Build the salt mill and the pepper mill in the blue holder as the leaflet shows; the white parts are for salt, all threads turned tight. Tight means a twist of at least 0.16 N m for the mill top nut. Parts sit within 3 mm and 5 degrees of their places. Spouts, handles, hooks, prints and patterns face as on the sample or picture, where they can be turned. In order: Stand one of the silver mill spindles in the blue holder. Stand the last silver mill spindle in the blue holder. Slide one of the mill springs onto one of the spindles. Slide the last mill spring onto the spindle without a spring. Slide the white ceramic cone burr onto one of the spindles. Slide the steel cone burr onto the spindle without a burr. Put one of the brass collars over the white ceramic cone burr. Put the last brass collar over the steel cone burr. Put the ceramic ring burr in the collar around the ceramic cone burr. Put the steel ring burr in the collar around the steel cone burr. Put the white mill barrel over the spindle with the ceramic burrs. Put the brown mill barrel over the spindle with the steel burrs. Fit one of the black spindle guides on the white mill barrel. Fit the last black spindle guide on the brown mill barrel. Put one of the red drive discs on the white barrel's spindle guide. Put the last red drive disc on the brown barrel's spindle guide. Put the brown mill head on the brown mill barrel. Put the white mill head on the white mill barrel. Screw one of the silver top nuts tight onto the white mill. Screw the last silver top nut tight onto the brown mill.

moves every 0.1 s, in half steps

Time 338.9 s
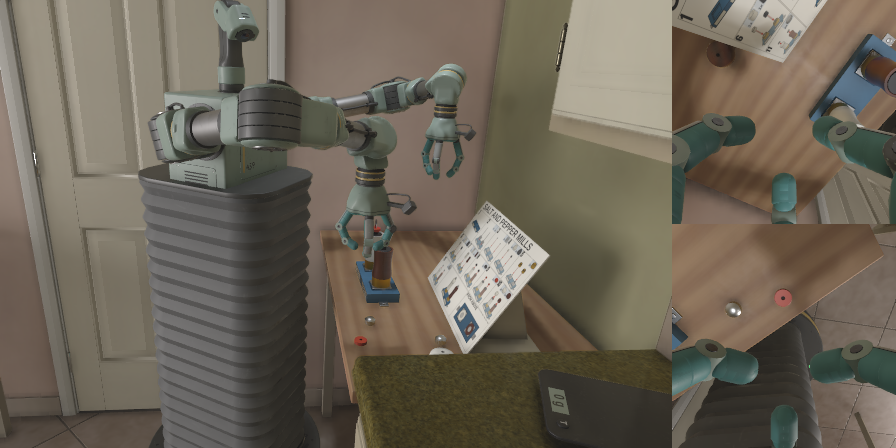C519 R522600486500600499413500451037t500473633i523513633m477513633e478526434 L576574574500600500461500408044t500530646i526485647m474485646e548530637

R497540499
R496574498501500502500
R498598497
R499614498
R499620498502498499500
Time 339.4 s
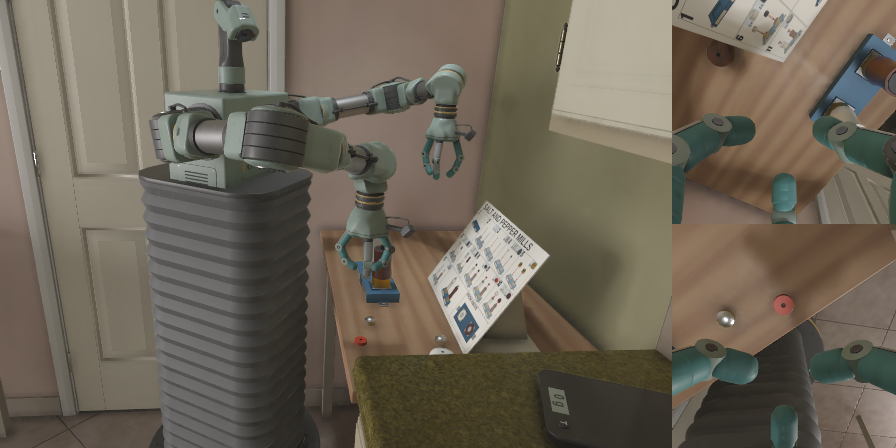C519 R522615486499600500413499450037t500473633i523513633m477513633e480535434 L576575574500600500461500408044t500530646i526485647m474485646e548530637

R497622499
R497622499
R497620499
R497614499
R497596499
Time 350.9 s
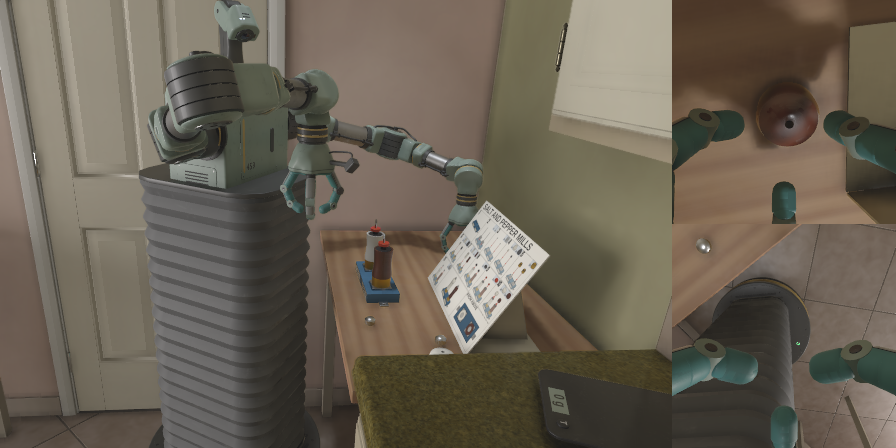C519 R491579481501600500414501450038t500473633i523513633m476514633e453517422 L604640590502600494543494410060t500538646i533481647m467481647e547566635

R409470385
R409472385
R413478387
R420482393
R433492413
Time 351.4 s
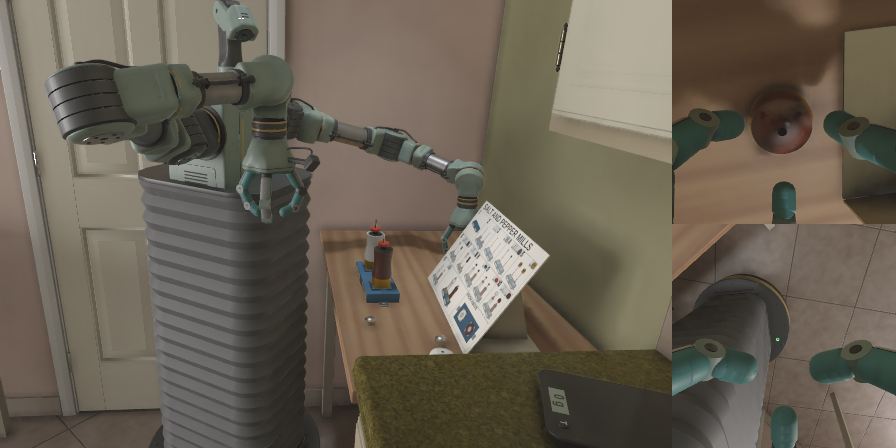C519 R473574458501600501413501450038t500473633i523513633m476514633e419523414 L605641589503600494542493410060t500538646i533481647m467481647e548567634

R450500435
R470504463 L498498501
hold
R495498496
hold
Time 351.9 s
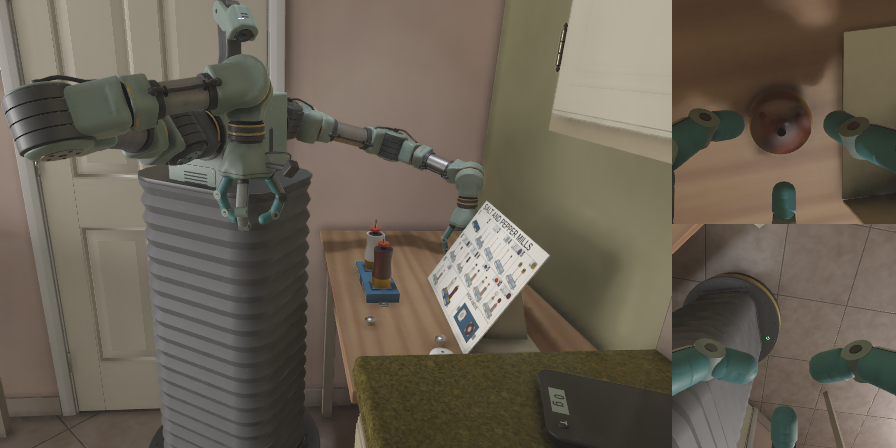C519 R467575449500600500414500450038t500473633i523513633m476514633e408528413 L605641589503600494542493410060t500538646i533481647m467481647e548567634

hold
hold
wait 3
L499498503
hold
hold
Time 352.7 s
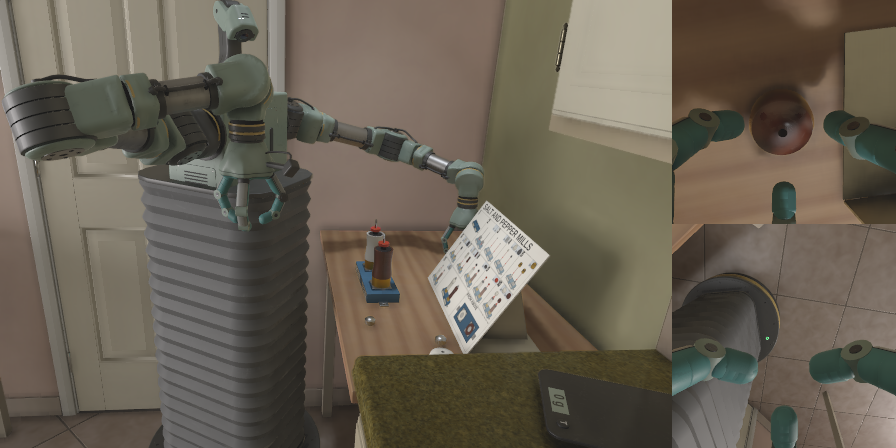C519 R467575449500600500413500450038t500473633i523513633m476514633e408528413 L605641590503600494542493410060t500538646i533481647m467481647e548567634

hold
L498510501
L500522500499498498500
L500536500
L498540501
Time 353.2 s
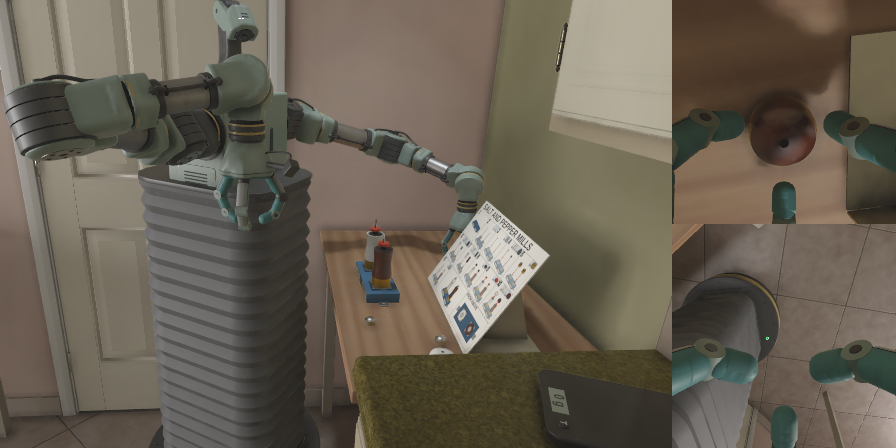C519 R467575449500600500414500450038t500473633i523513633m476514633e408528413 L605645590503600494543493410060t500538646i533481647m467481647e547569633

L497540499
L497534499
L497524499
hold
hold
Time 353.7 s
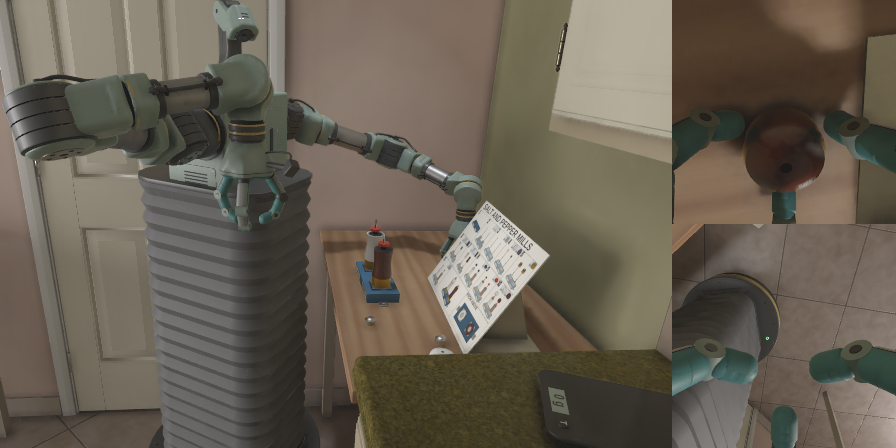C519 R467575449500600500414500450038t500473633i523513633m476514633e408528413 L605651589503600493543493410060t500538646i533481647m467481647e547572632

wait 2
Lt500495500i496503500m504502500
hold
Lt500495500i496503500m504502500
Lt500495500i496502500m504502500
Lt500500501i499500500m501501500
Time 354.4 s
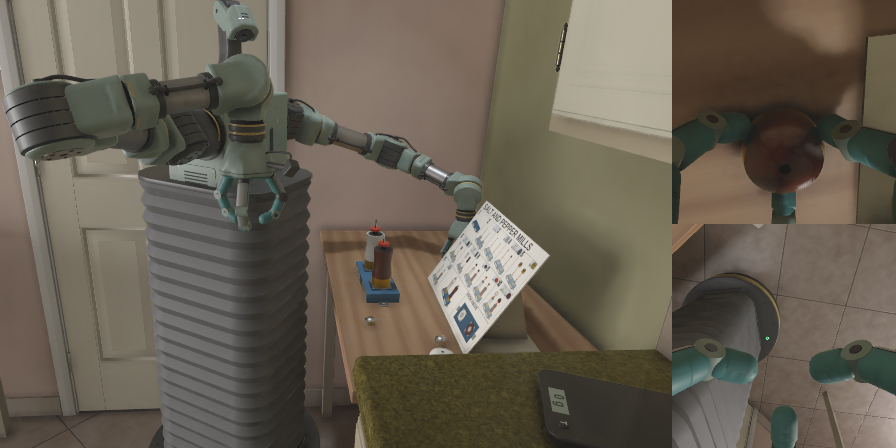C519 R467575449500600500413500450038t500473633i523513633m476514633e408528413 L605651589503600493543493410051t500533647i529483647m470483647e547572631

Lt500496499i493503498m506504498
Lt500491497i487508496m513508496
Lt500486495i483510493m517510493
L498490501
L498476501
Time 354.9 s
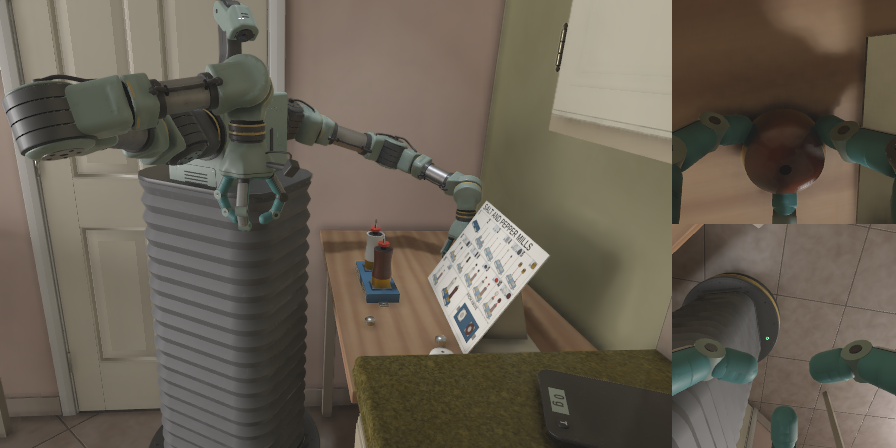C519 R467575449500600500413500450038t500473633i523513633m476514633e408528413 L605651589503600493543493410048t500532646i527484646m471484646e547572632

L498464508
L497460521m516508494
L490448538
L476430550
L457410546501498502500
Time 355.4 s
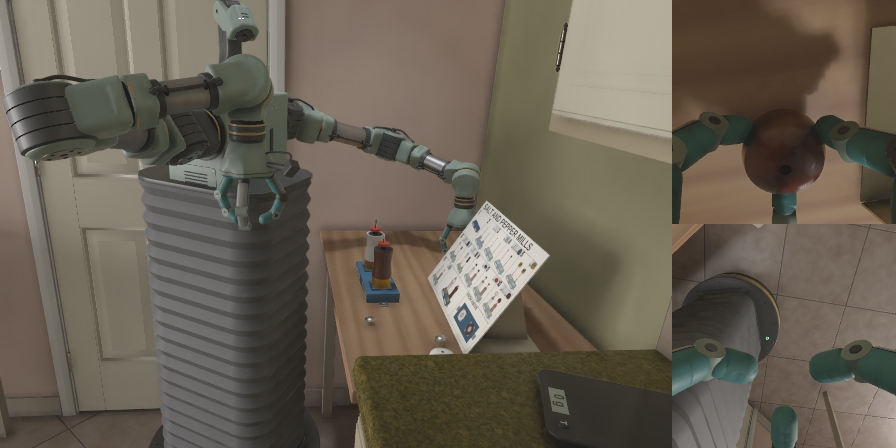C519 R467575449500600500414500450038t500473633i523513633m476514633e408528413 L604641595504600494543493410048t500532646i528484646m471484646e546567638

L433396526
L412396499501496502500
R498498501 L400402474
L394412454501496502500
L392420441501496502500
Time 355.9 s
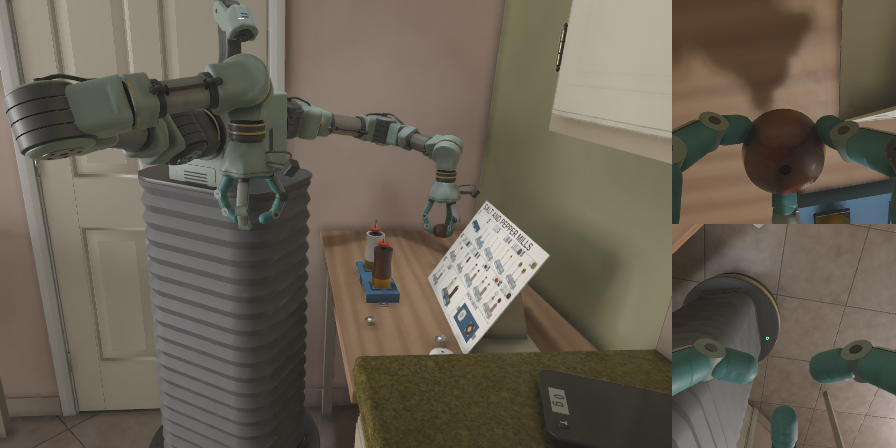C519 R467575449500600500413500450038t500473633i523513633m476514633e408527413 L586621593503600494545493411048t500532646i528484646m471484646e541557651

L392428431501496502500
L392432423501496502500
L392438419
L390442417501496502500
L391448415
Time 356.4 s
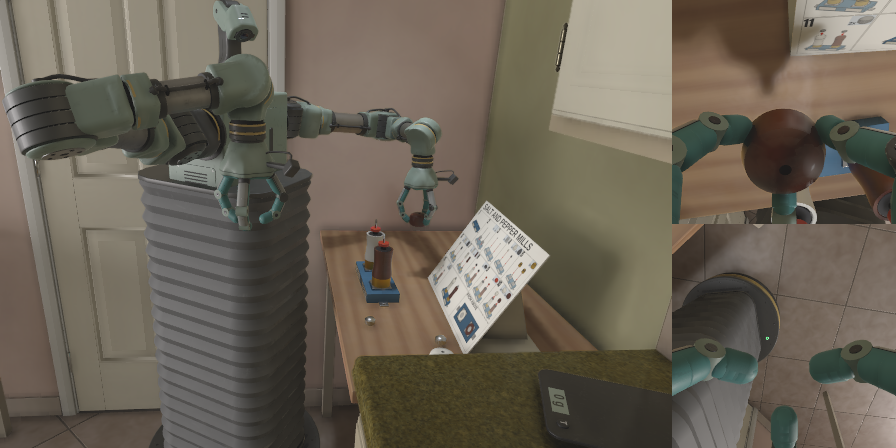C519 R467575449500600500413500450038t500473633i523513633m476514633e408527413 L564609577503600495548494412048t500532646i528484646m471484646e543554648

L391454412501496502500i485510494
L392458409
L393462406
L394470405501498502500
L397480406e538516375
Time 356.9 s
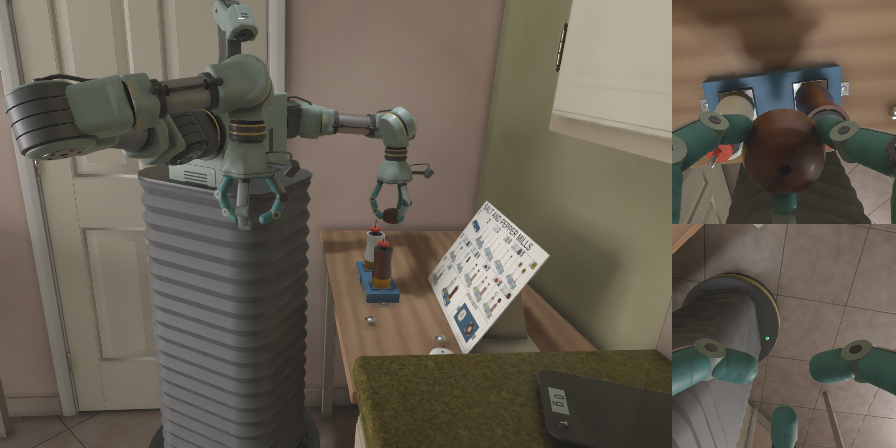C519 R467575449500600500414500450038t500473633i523513633m476514633e408527413 L545602559503600496549495413048t500532646i528484646m472484646e551552631

L410496418e529522386
L428512438
L454518461
L475514481
hold
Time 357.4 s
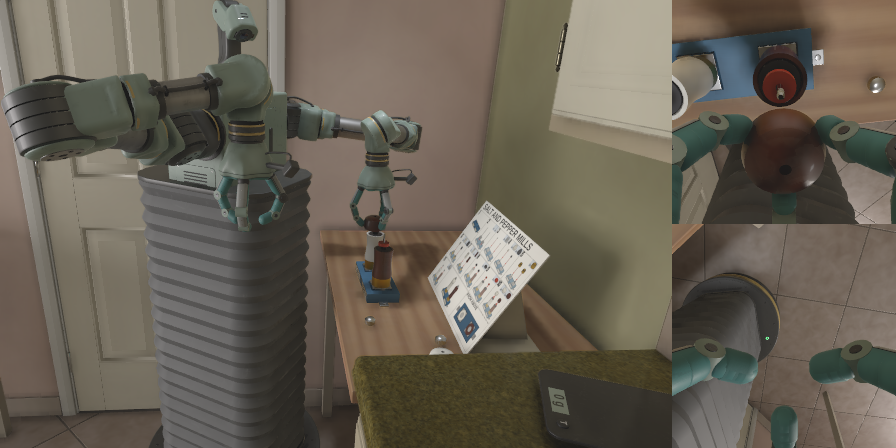C519 R467575449500600500413500450038t500473633i523513633m476514633e408527413 L531603547503600497550496413048t500532646i528484646m472484646e555556613

hold
hold
L499498503
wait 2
L501498504
hold
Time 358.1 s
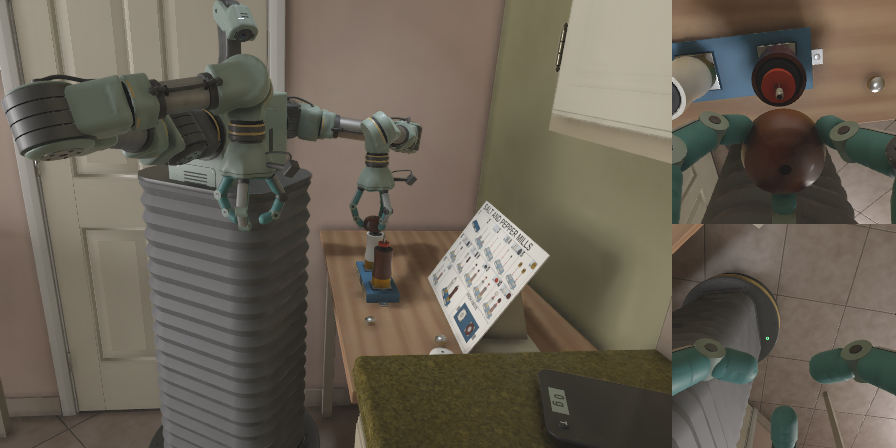C519 R467575449500600500413500450038t500473633i523513633m476514633e408527413 L531604547502600496550496413048t500532646i528484646m472484646e555557613

hold
hold
L499498503
L504500502
L509500503497498499500
L512500504
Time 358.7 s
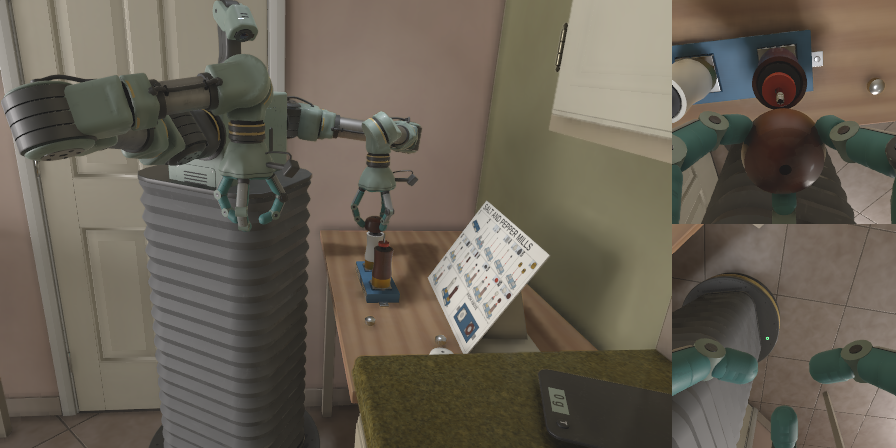C519 R467575449500600500413500450038t500473633i523513633m476514633e408527413 L532604547502600496550495414048t500532646i528484646m472484646e555557614

L513500505
L512500504499500498500
L512500504
L514500503499500498500
L514500503497500499500
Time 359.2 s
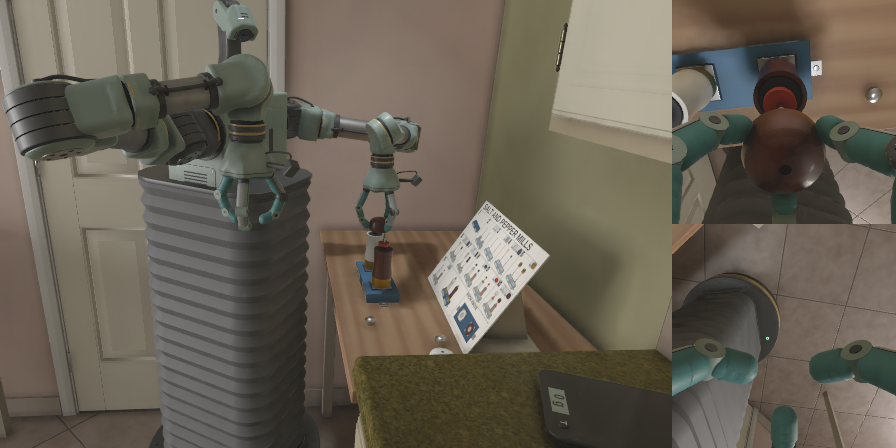C519 R467575449500600500413500450038t500473633i523513633m476514633e408527413 L536604547503600495550494414048t500532646i528484646m472484646e555557616

L514500503
L512500504497500499500
L512502504
L512502504499500498500
L509506503
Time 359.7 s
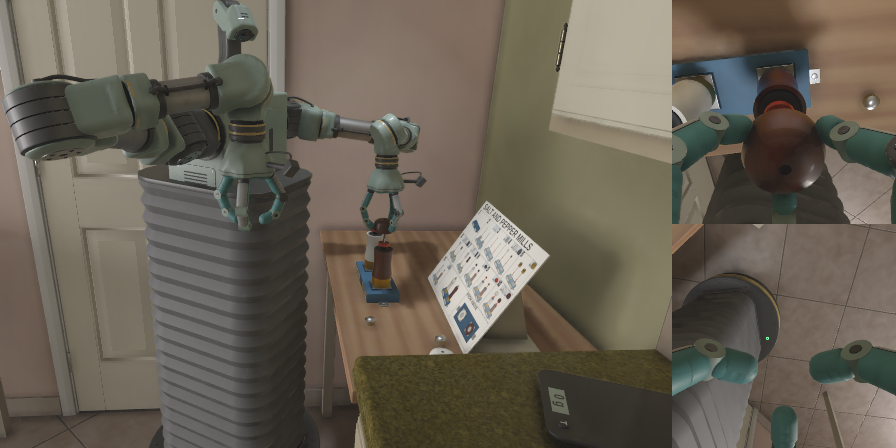C519 R467575449500600500414500450038t500473633i523513633m476514633e408527413 L538605547504600494550493414048t500532646i528484646m472484646e554557618

L505508504
L502512503
L499512503
L498512501
L498512501
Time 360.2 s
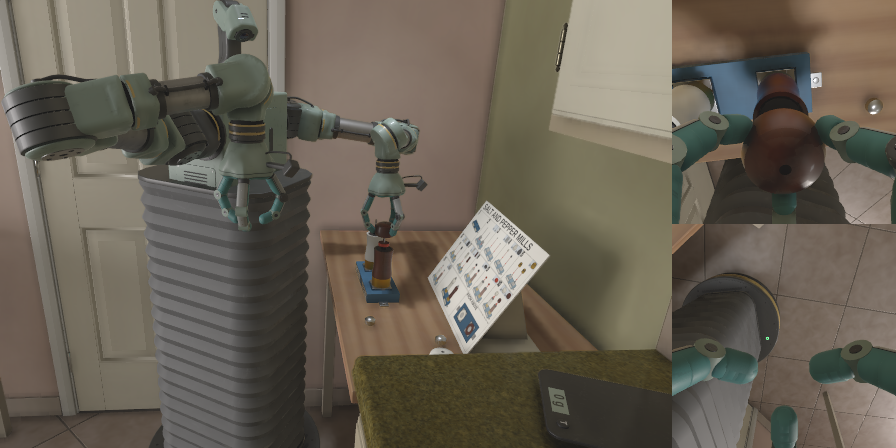C519 R467575449500600500414500450038t500473633i523513633m476514633e408527413 L539608547504600494550493414048t500532646i528484646m472484646e554559618

L498512501
L499514503
L498514504
L498514504
L498512504
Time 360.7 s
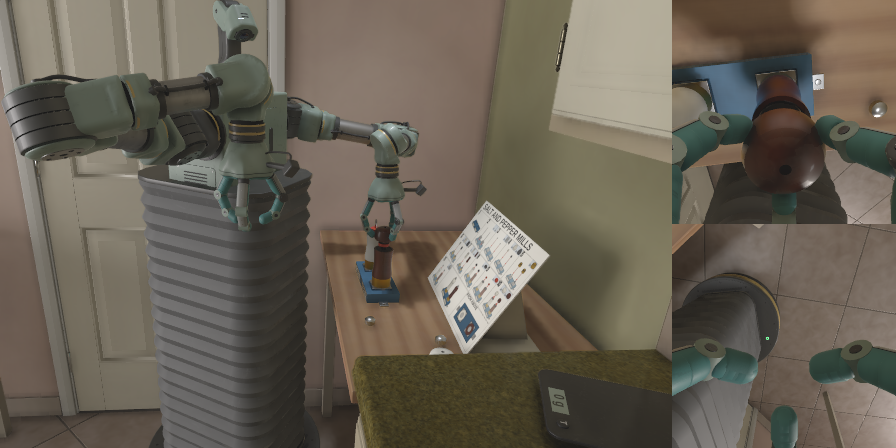C519 R467575449500600500414500450038t500473633i523513633m476514633e408527413 L539611547504600494550493414048t500532646i528484646m472484646e554561618

L499512503
L499512503
L498512501
L498512501
L498514501
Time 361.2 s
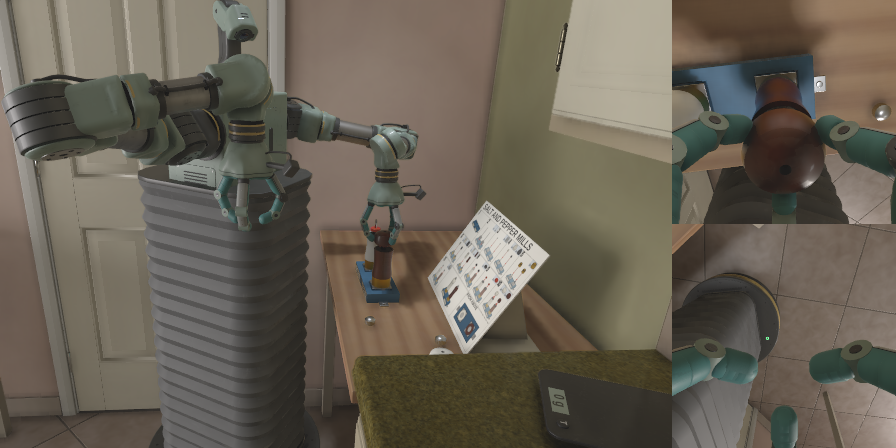C519 R467575449500600500414500450038t500473633i523513633m476514633e408527413 L539614547504600494550493414048t500532646i528484646m472484646e553562619

L499514503
L499514503
L499512503
L499512503
L499512503
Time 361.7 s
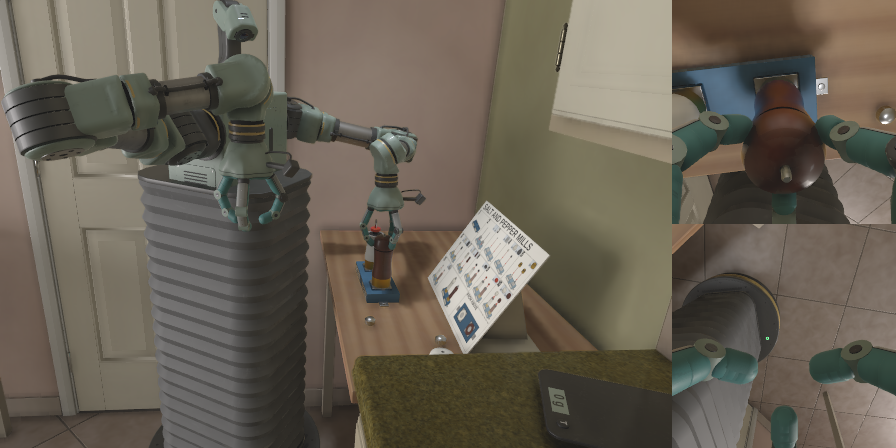C519 R467575449500600500413500450038t500473633i523513633m476514633e408527413 L539617547504600494550493414048t500532646i528484646m472484646e553564619

L498512504
hold
L499498503
hold
hold
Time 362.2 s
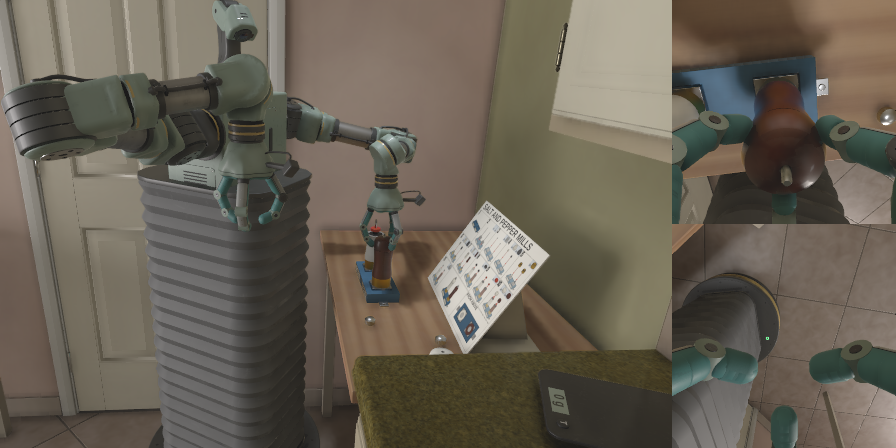C519 R467575449500600500413500450038t500473633i523513633m476514633e408527413 L539617547504600494550493414048t500532646i528485646m472484646e553565619

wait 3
Rt500499501i501501501m499500501
Rt500490508i509506508m491505508
Rt500475514i526515515m475515515
Rt500455513i540523513m461523513
Rt500456506i537522506m463521506
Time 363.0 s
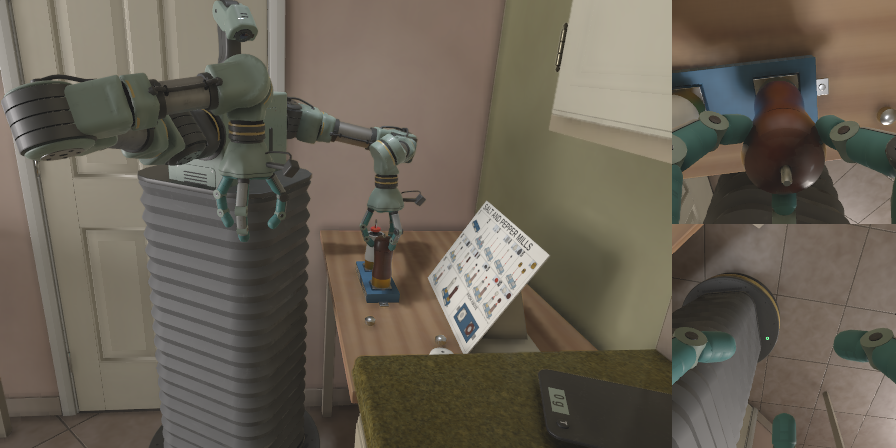C519 R467575449500600500414500450090t500448647i546526648m454527648e408527413 L539617547504600494550493414048t500532646i528485646m472484646e553565619

Ri525515499m475514499
Rt500487498
hold
hold
Rt500509500i494497500m505497500 Lt500492497i491506497m510505497
Rt500513500i490494500m510494500 Lt500499500i498501500m502501500
